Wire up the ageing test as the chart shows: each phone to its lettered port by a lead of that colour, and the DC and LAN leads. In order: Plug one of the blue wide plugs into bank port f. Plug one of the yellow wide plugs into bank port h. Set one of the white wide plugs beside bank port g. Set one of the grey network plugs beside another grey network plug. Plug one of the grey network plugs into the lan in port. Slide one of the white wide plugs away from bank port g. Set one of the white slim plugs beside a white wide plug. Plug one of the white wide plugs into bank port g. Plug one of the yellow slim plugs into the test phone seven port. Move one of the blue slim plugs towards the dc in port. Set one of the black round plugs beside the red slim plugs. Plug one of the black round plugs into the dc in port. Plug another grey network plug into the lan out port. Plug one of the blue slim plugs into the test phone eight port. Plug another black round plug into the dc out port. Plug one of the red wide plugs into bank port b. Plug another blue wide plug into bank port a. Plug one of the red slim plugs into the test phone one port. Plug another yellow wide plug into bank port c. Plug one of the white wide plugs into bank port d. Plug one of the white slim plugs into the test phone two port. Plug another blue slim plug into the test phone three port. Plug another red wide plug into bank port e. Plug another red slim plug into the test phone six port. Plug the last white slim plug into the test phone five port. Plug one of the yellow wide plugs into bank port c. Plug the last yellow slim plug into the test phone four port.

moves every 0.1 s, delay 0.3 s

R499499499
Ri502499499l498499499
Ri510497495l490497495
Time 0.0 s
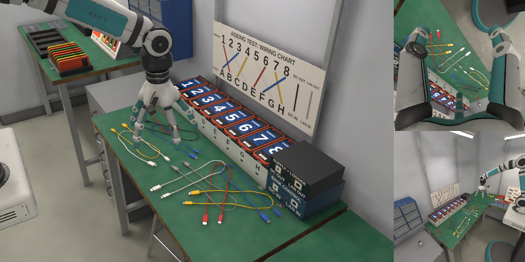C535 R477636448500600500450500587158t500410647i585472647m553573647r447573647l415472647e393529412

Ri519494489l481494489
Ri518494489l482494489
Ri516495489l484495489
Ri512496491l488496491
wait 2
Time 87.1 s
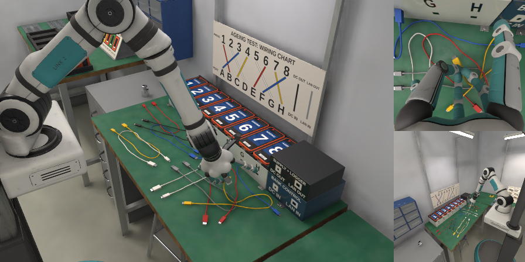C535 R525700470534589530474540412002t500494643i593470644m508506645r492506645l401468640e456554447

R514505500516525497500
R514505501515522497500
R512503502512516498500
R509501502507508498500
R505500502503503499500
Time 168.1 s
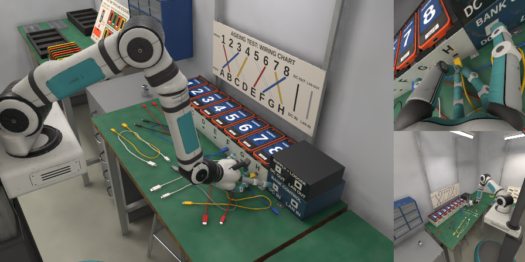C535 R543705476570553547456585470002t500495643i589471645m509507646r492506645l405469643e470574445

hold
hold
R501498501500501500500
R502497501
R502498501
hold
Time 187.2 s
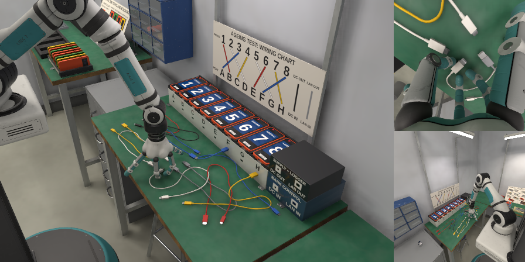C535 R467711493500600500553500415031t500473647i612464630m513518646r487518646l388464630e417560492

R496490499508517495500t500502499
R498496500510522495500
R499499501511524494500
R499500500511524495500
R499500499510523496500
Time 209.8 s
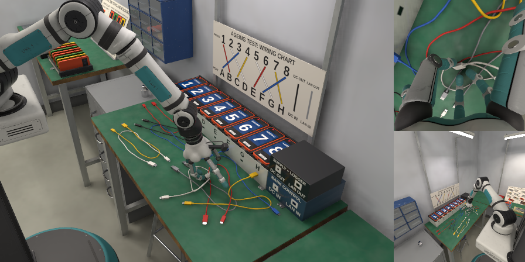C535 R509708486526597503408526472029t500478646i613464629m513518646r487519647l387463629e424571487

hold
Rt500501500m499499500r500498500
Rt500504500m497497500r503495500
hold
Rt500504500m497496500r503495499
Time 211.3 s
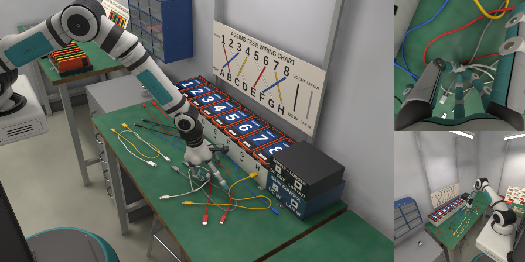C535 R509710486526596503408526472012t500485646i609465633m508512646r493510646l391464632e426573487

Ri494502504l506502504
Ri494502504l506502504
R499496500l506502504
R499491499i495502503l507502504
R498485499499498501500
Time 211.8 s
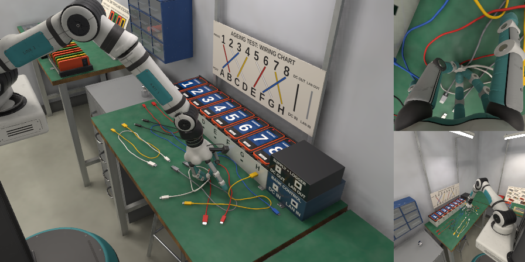C535 R509710486526596503408526472011t500486646i600467640m507512646r493510646l400467639e426573487

R496482499498495504500
R493482499497489508500i497501502l503501501
R490484498496483512500
R486487497496478514500l503501501
R485490497496476513500
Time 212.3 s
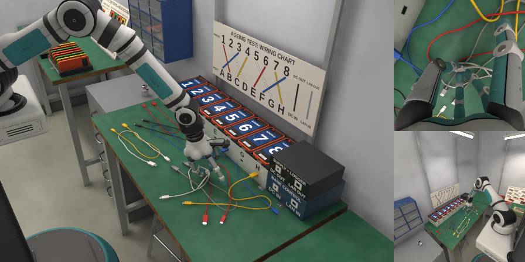C535 R508704486522597502408522466011t500486646i595469643m507512646r493510646l407470644e424570487

R482494496497473509500i501500499
R480496495498471506500
R478497494499470503500
R478498494500469501500i498500501
R477500495501469500500
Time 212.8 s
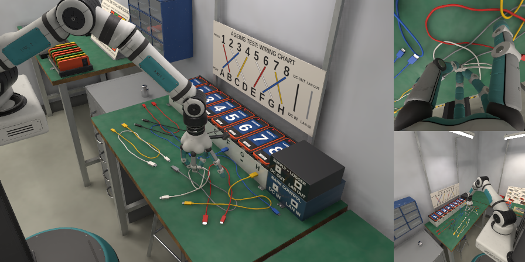C535 R501699484502600500426502433011t500486646i593470644m507512646r493510646l411471645e423569487

R478499495501469500500
R476500494500469500500
R475501493500470500500
R471503491500473500500
R467505489500475500500
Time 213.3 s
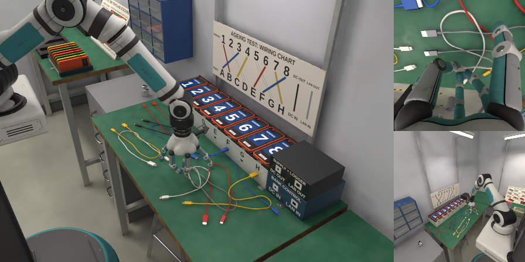C535 R488699481500600500481500402011t500486646i591470645m507512646r493510646l411471645e419562486

R465507487500476500500
R464508487500477500500
R464507486500479500500
R464507486500481501500
R464505485500485501500
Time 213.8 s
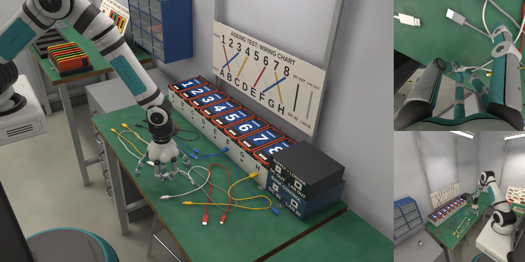C535 R472702475500600500530500404011t500486646i591470645m507512646r493510646l411471645e414556483

R465504484500489500500
R466502483499492500500
R466502483499494500500
R467502483500496500500
R467501483500496500500
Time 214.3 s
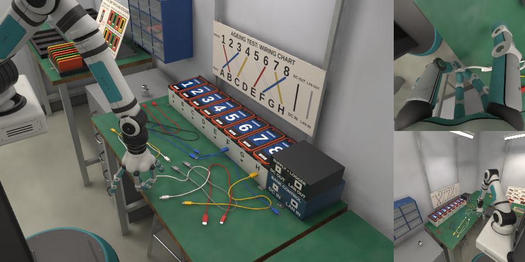C535 R453705467500600500556500417011t500486646i591470645m507512646r493510646l411471645e409552477

R469501484500494501500
R473501485500491500500
R485499489500485500500
R496498493499478500500
R505497496499472500500
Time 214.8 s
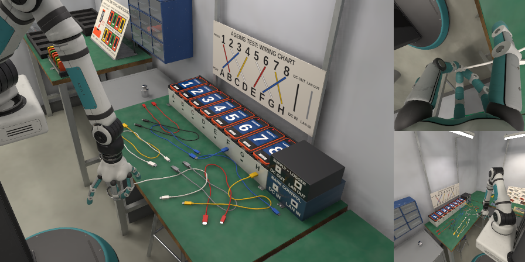C535 R436707458500600500564500424011t500486646i591470645m507512646r493510646l411471645e403549471

R509496498500468500500
R511496498500467500500
R512496498500467500500
R512496499500468500500
R511496499500468500500
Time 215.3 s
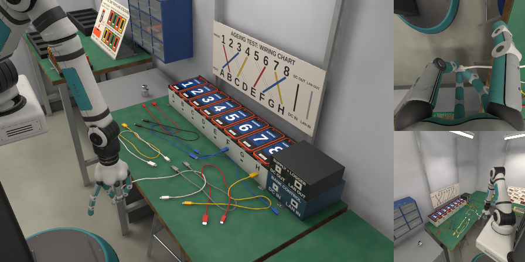C535 R436706455500600500590500457011t500486646i591470645m507512646r493510646l411471645e402548469

R511496499500467500500
R512496499500467500500
R514497501500467500500
R515498503500466500500
R516499504500466500500
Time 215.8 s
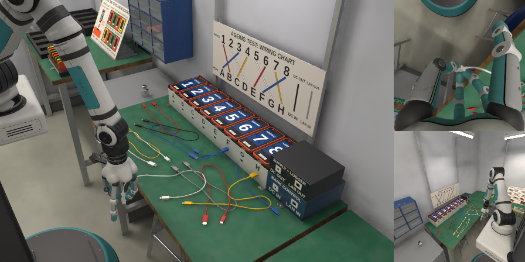C535 R443704454500600500597500523011t500486646i591470645m507512646r493510646l411471645e403549469

R516499505500466500500
R517499506500465499500
R517499506500465499500
R517499505500466500500
R517499505500466500500
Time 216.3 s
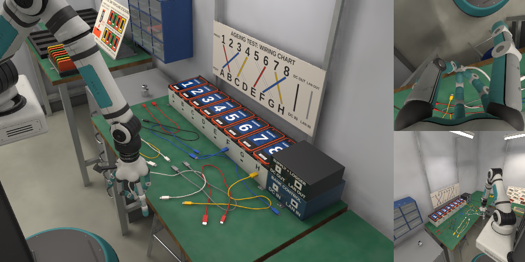C535 R451703456499600500569500572011t500486646i591470645m507512646r493510646l411471645e406551471

R516499505500466500500
R516499505500466499500
R517499506500467499500
R517500507500468500500
R519501511500471500500
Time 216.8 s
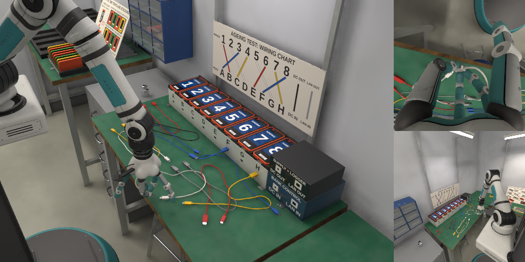C535 R461703459500600500505500600011t500486646i591470645m507512646r493510646l411471645e409554473

R521503515501474500500
R522504519501478500500
R523505521500480499500
R523505521500482499500
R522505520500483499500
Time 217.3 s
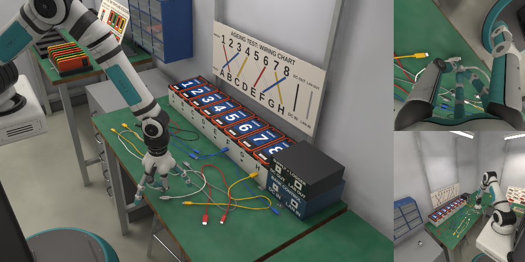C535 R472704465499600500452499588011t500486646i591470645m507512646r493510646l411471645e414558476

R516503515500487499500
R509502510500492500500
R504500505
R501500501500499499500
hold
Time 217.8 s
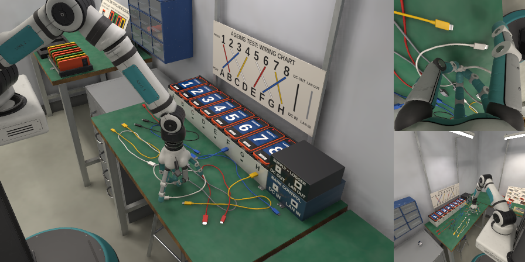C535 R483707475500600500429500570011t500486646i591470645m507512646r493510646l411471645e420564482

hold
hold
R500500501502500501500
R501502501504499502500
R503505501507498502500
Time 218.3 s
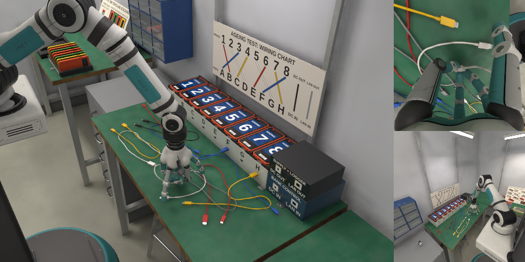C535 R484708475500600500427501568011t500486646i591470645m507512646r493510646l411471645e421565483

R504507502509498503500
R504507501509499503500
R503505501508499502500
R501503501505499501500
Rt500514492i499500500m492488492r507489493
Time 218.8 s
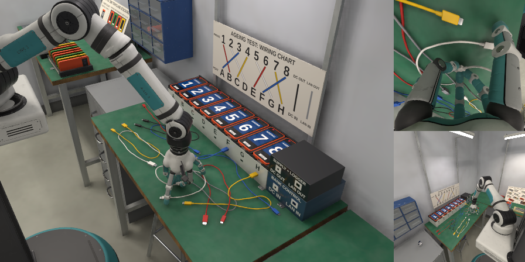C535 R486710477496599511426490566011t500486646i591470645m507512646r493510646l411471645e423569480

R499503500502500500500t500505498m497496498r502496498
Rt500499500m501500500r500501500
Ri498499501
Rt500500499m500501499r499501500
Rt500500499i498499501m500501499r499501500
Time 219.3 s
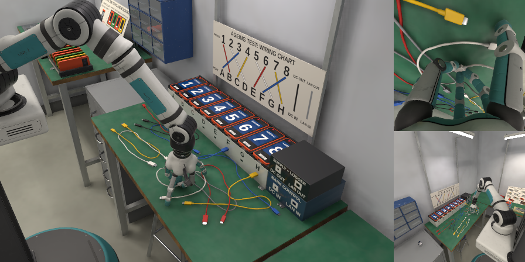C535 R487711477493599516426485565012t500485647i594471643m508512647r494511646l411471645e425572478

Rt500498499m501502499r498503500
R498502500t500494499i504496498m504505499r494507500l492498496
Rt500495500i511494493m503504500r494506500l487496493
Rt500497501i513493491m503502501r496503501l487496492
R498501499501500499500t500499501i512494490m502501501r498502501l487496491
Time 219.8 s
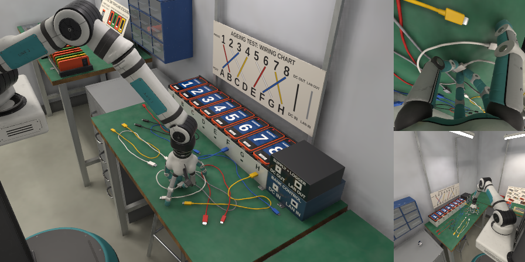C535 R487711477493599515426485565018t500482646i595471643m509515646r492513646l411471645e425573478

R497495499499500498500i509496491l489496492
R496489500496501498500t500496501i507498494m501502500r499502500l492497493
R496480500492504497500l495498496
R495476499490508496500i502500499m501501500r499501500
R495479497493517496500m501501500r499501500
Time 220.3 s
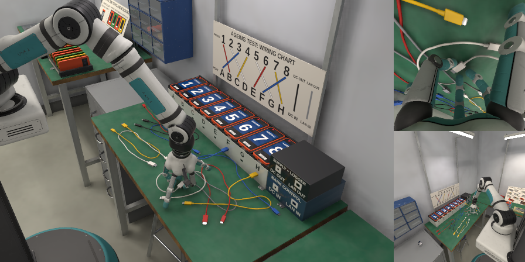C535 R486710477495599514426487565028t500478646i610463631m513518647r487518647l391464633e424572478

R494486495497525497500
R494491494501530498500
R494494495505533499500i501500499
R493497496506534499500
R493497497506534500500
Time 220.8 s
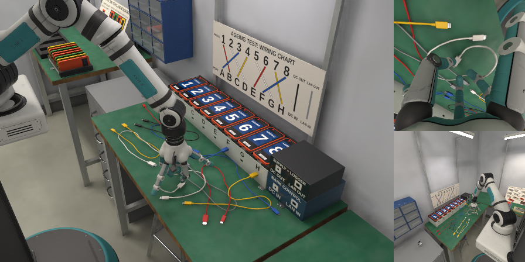C535 R484701475503600504448498586033t500476647i612463630m514520647r486520646l387463629e418561481

R493497497506534500500
R493497498507534500500
R493498499507534501500
R494498500507534502500
R494499500508534502500
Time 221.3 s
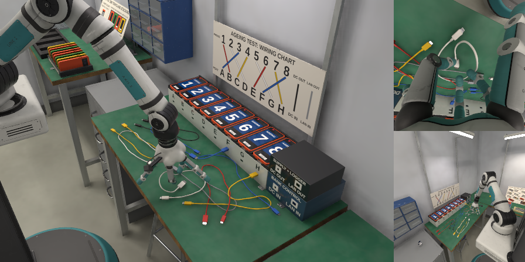C535 R481700473509599511510488599033t500476647i611464631m514520647r486520647l388463629e414558478

R494499501508533502500
R494499502509533503500
R495498503509533504500
R495499502509533504500
R496499502509533504500
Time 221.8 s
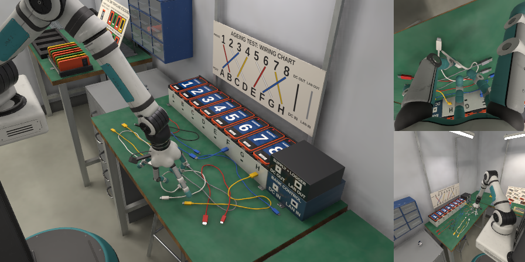C535 R479699474515597518567477571033t500476647i611464631m514520647r486520647l388463629e412555476

R497499503510532505500
R498499504510532505500
R498500504511532505500
R499499503511532505500
R499500503511531506500
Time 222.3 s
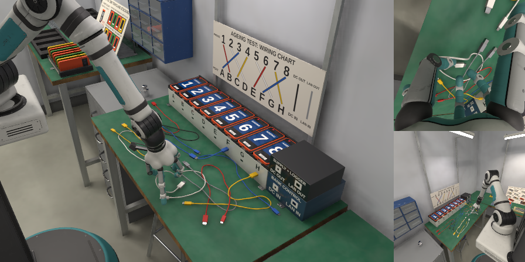C535 R477699475519595524596477514033t500476647i611464631m514520647r486520647l388463629e411554474

R500500503511531506500
R501500503512531507500
R502499502513531507500
R502500502513531507500
R502500502513531507500
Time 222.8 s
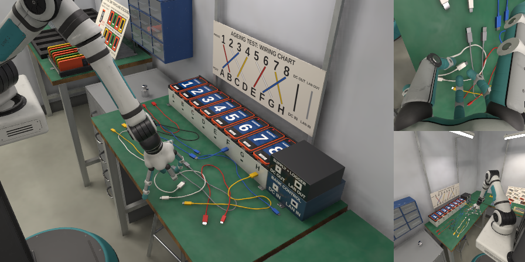C535 R477699477525592530590489458033t500476647i611464631m514520647r486520647l388463629e411555473

R503500501514530508500
R503501499514530508500
R503501498515530508500
R503501499515530508500
R504502498515530509500
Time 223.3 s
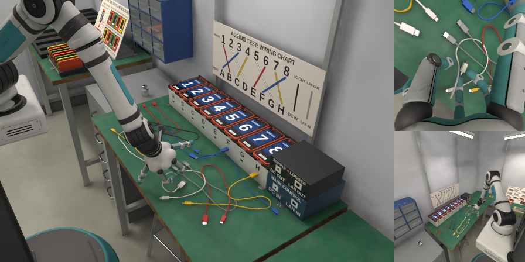C535 R480700478532588536546519413033t500476647i611464631m514520647r486520647l388463629e411556471

R504502497516529509500
R504503496517529509500
R504503495517529510500
R503504496517527510500
R502504495516525509500
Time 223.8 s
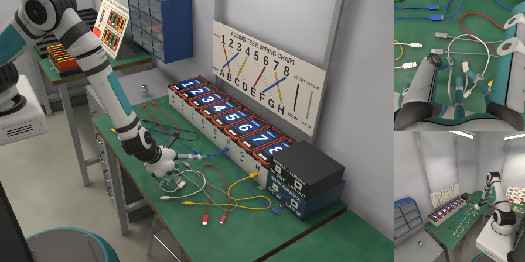C535 R482701477539582541489548413033t500476647i611464631m514520647r486520647l388463629e413559468

R501503496513520506500
R500502497508513504500
R500500499504506502500
R500499500
hold
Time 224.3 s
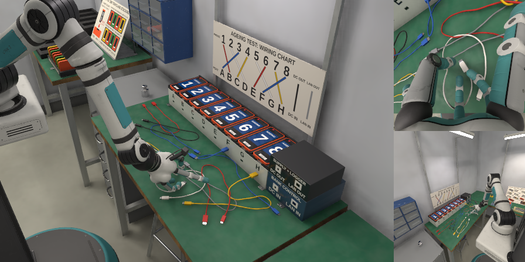C535 R484703475546577544447564444033t500476647i611464631m514520647r486520647l388463629e415563464

hold
hold
R499505500500495500500
R500511500500491500500
R500513499500492500500
R500511500t500502500m499498500r501499500
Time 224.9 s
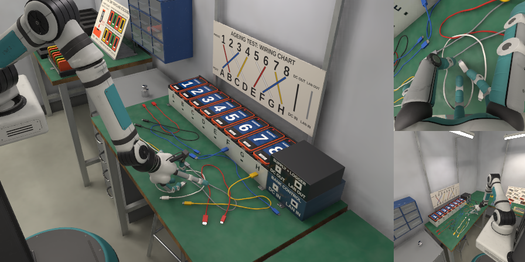C535 R485704475546577545445564447033t500476647i611464631m514520647r486520647l388463629e415564463

R499507500t500502499m499498499r501498499
R498503500t500506498i499500501m497495498r503496498l502501502
R498501499t500502500i502499498m498498500r501498500l500500499
R498501499t500499500m500501500r500501500l500500499
R498501499t500502499i500500499m498499499r501499499l501501501
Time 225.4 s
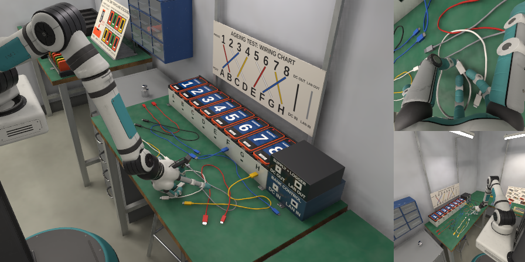C535 R485710475542577549450564442029t500478646i611464631m514518646r487518646l388463629e418570461

Rt500504498i496502504m498498499r502498499l504501503
R498502499t500506498i493502506m497497499r503497499l505502505
R498502499t500502499i494502505m499499500r501499500l506502505
R498501499t500502499i494502504m499499500r501500500l506502505
R498501499t500500501i495502504m500501501r500502501l506502505
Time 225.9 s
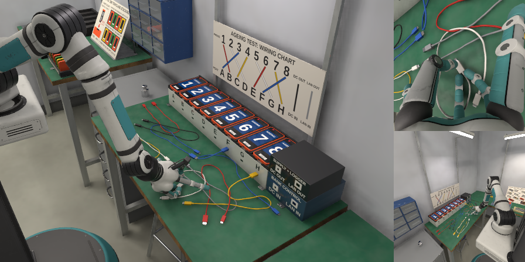C535 R485711474542577549450564442020t500482644i608465633m511514644r489514644l391464632e418570461

R498502499t500502500i495502503m499501500r501501501l506502504
R498502499t500500501i495502503m500502501r500502501l506502504
R498502499t500502499i497501502m499501501r502501501l506502504
R498502499t500501500i495501503m500503502r501503502l507502504
Rt500502499m499502501r502502501
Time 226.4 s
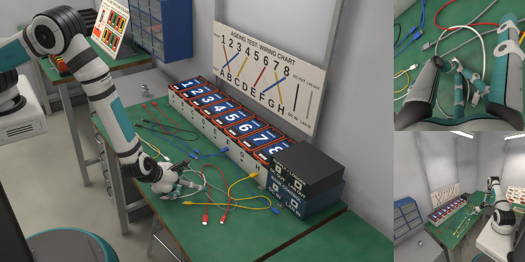C535 R484711474542577549450564442013t500485644i600468640m509510643r490510643l400467639e419571460

Rt500502500i497501501m498502501r502502501l505502502
Rt500502499i498501501l504502502
Ri498501501m498502501r502502501l503501502
Rt500502500i497501502m498501501r502502501
Rt500501500i497501501
Rt500501500l501500500
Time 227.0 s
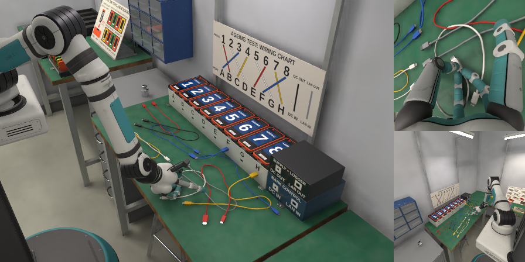C535 R484712473542577549450564442008t500488643i594470643m508508643r491508643l409471644e419571460

R499501501t500501499m498501500r502501500
Rt500501500i499500500
Rt500501500
hold
Rt500501500
hold
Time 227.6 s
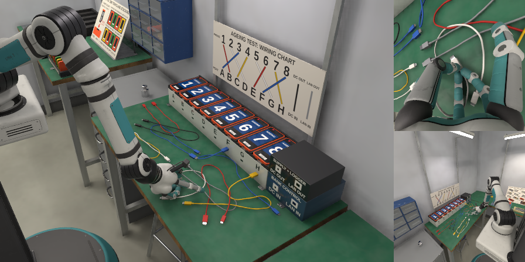C535 R484712473542577549450564442004t500490643i589471645m508507643r492507643l411471645e419571460

Rr502501501
hold
hold
Rt500501500m498501500
hold
hold
Rm497500500r502501500
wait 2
Rt500501500
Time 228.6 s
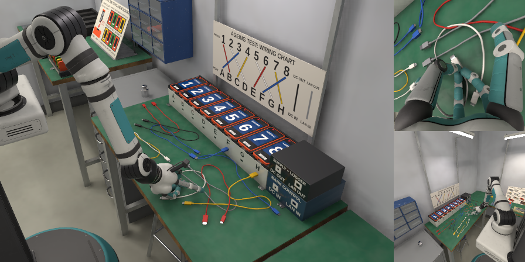C535 R484712473542577549450564442003t500492643i589471645m508506643r493506643l411471645e419571460

hold
hold
Rr503501500
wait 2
Rm497500500
hold
Rr503501500
Rt500501500r503500500
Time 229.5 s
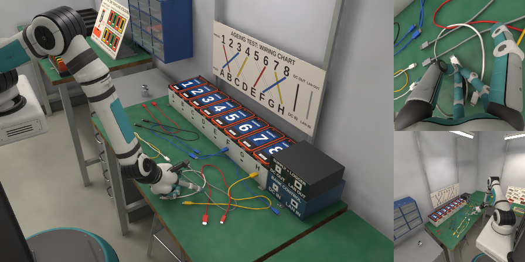C535 R484712473542577549450564442002t500492643i589471645m507506643r493506643l411471645e419571460

hold
Rt500501499
Rt500502499m497500499
hold
hold
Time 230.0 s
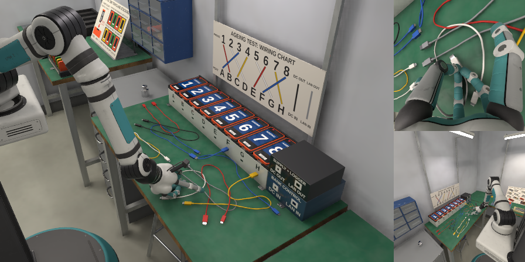C535 R484712473542577549450564442001t500492644i589471645m507505644r493506644l411471645e419571460

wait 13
R499497501
R499494501
R499491501m496499499
R499489500
R499488500r503499499
R499489500
R500492500
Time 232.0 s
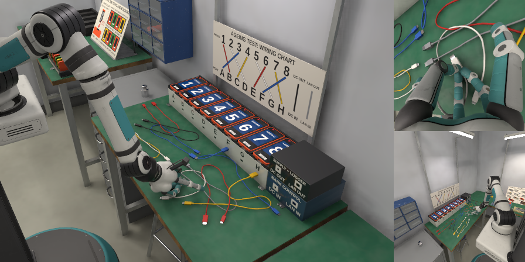C535 R484710474542577549450564442001t500493643i589471645m507506644r493506644l411471645e418570460

hold
hold
hold
hold
hold
hold
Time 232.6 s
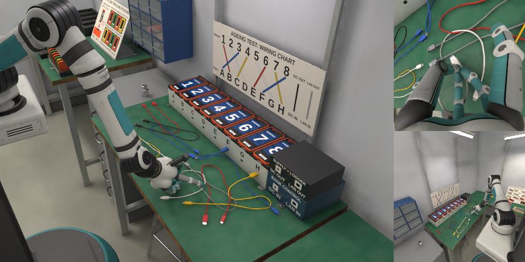C535 R484706473542577549450564442001t500493643i589471645m507506644r493506644l411471645e416567461

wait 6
R504498503500501500500
R510498505499502500500
R520498509499504500500
R528497512499506500500
R532496514499507500500
R533495515499508499500
R533496515500508499500
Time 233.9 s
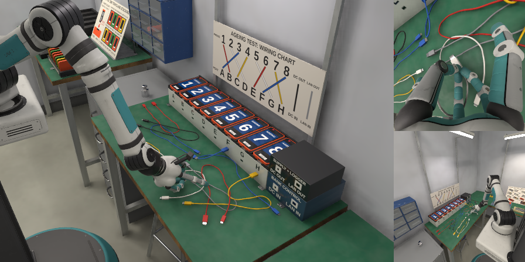C535 R487706475542577547449564443001t500493643i589471645m507506644r493506644l411471645e418568463

R533496514501508499500
R534496514501508498500
R533496514501509498500
R531497514502508498500
R528496513502506498500
